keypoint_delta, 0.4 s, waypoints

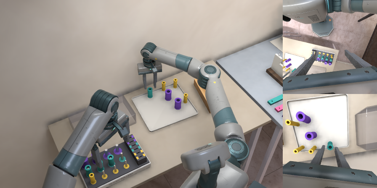R -9 1458 1401, 0 100 -1, -99 0 -16, 43. L -143 1062 705, 0 100 0, -65 0 -76, 128. Base. Camera 1550, -3 74 68, 100 4 0

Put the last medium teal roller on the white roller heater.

R498539498 L500500500 B500500500
